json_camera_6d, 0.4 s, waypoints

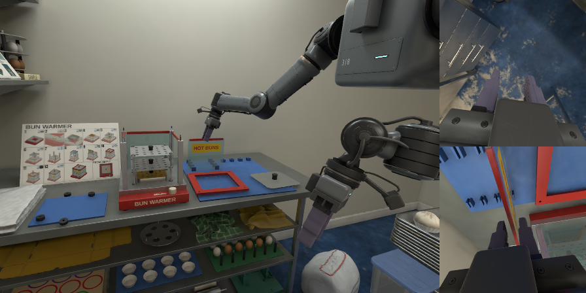R -79 -45 1323, -38 91 14, 32 27 -91, 22. L 178 173 466, -38 90 19, 58 8 81, 42. Base. Camera 482, 5 -97 -25
{"right": {"position": [-0.079, -0.045, 1.323], "rotation": [0.871, 0.299, 0.391, 0.315, 0.271, -0.910], "gripper": 0.022}, "left": {"position": [0.178, 0.173, 0.466], "rotation": [-0.719, -0.419, 0.555, 0.580, 0.078, 0.811], "gripper": 0.042}, "base": [0.000, 0.000, 0.000]}

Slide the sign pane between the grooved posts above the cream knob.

{"right": {"position": [-0.080, -0.005, 1.334], "rotation": [0.871, 0.298, 0.391, 0.316, 0.271, -0.910], "gripper": 0.000}, "left": {"position": [0.178, 0.174, 0.466], "rotation": [-0.719, -0.419, 0.555, 0.580, 0.078, 0.811], "gripper": 0.042}, "base": [0.000, 0.000, 0.000]}
